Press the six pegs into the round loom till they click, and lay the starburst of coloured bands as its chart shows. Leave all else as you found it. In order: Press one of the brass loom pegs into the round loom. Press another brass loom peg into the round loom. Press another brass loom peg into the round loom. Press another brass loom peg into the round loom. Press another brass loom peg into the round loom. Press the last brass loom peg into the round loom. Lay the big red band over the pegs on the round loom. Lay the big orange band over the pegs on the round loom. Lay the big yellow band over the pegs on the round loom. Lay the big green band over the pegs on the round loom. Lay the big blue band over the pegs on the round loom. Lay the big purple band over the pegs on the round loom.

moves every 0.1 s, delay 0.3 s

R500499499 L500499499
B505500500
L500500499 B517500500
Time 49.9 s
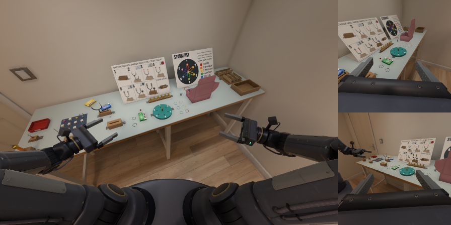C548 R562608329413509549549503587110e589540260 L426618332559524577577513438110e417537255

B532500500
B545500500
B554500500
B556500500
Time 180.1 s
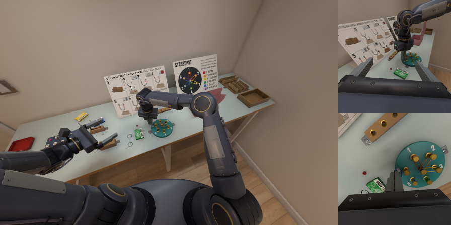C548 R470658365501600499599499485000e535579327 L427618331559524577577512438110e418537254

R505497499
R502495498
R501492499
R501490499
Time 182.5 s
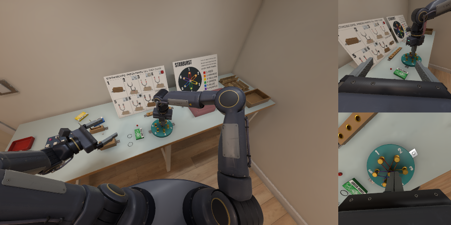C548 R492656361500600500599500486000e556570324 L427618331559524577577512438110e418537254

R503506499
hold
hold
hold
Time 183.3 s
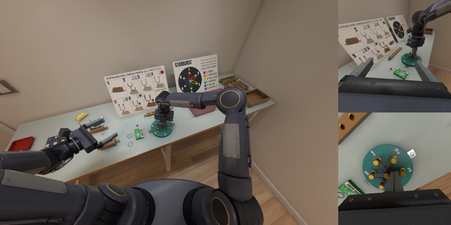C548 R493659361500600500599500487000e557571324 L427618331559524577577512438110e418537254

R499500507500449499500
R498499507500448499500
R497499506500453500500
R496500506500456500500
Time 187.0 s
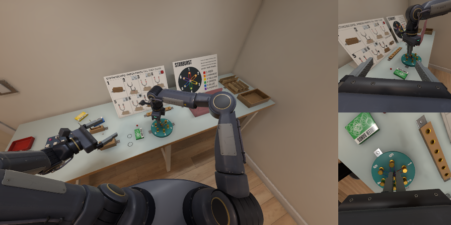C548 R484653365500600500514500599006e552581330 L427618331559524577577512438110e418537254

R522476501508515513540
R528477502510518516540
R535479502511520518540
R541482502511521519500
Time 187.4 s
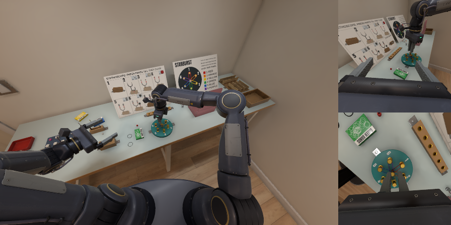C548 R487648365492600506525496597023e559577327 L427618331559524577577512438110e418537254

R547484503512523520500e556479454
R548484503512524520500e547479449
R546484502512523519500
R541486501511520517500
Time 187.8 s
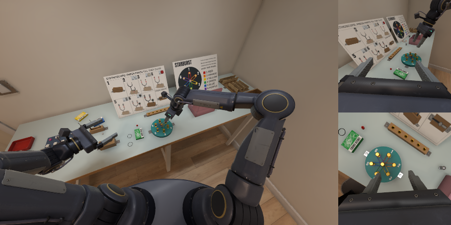C548 R503640366472592528554492583070e582567314 L427618331559524577577512438110e417537254

R531489501508515513500
R520492501505509509500
R510496501502505504500
R504499500501502501500
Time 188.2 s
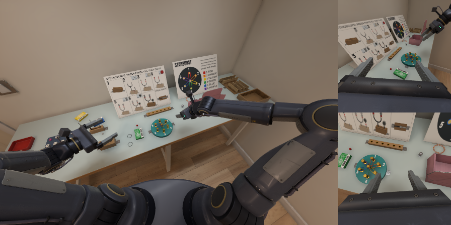C548 R522634367462576553580497561070e597556292 L427618331559524577577512438110e417537255

R500499499
hold
hold
hold
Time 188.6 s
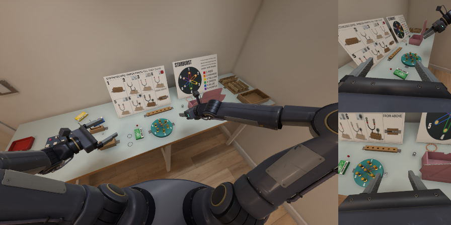C548 R525632368462572558583500555070e597553286 L427618332559524577577512438110e417537254

hold
R499499499
hold
hold
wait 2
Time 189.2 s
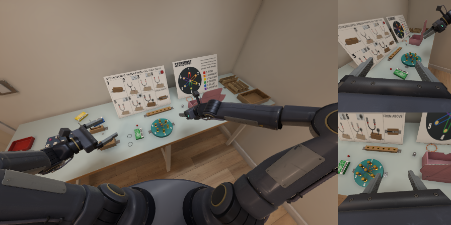C548 R525632368462572558583500555070e597553286 L427618331559524577577512438110e417537254

hold
hold
hold
hold
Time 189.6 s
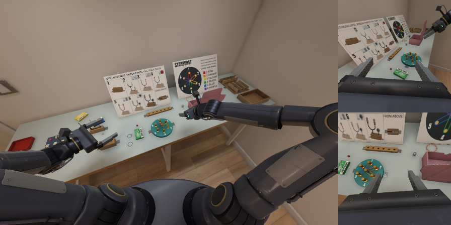C548 R525632368462572558583500555070e597553286 L427618331559524577577512438110e417537254

hold
hold
hold
hold
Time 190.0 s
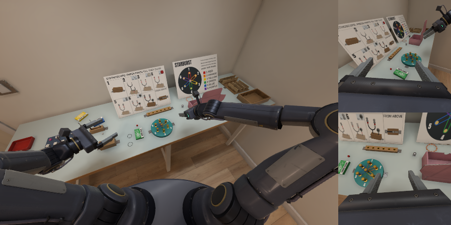C548 R525632368462572558583500555070e597553286 L427618331559524577577512438110e417537254

done
